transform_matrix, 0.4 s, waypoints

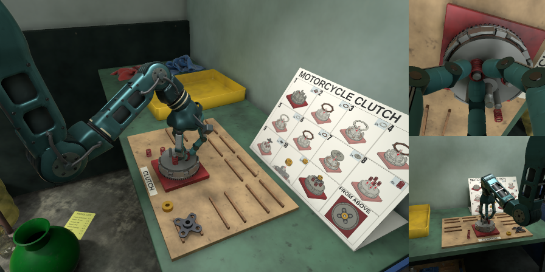R 394 -122 96, 0 0 -100, -65 76 0, 14, tips 0 -16 152, 13 8 152, -12 7 153. Base. Camera -96 -453 546, 73 40 -56, 49 -87 1
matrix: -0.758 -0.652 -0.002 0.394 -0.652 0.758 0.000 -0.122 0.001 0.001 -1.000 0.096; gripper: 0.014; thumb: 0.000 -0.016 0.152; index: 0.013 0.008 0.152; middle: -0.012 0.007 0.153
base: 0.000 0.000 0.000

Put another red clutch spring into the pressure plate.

matrix: -0.758 -0.652 -0.002 0.394 -0.652 0.758 0.000 -0.122 0.001 0.001 -1.000 0.102; gripper: 0.020; thumb: 0.000 -0.020 0.152; index: 0.016 0.009 0.153; middle: -0.015 0.008 0.153
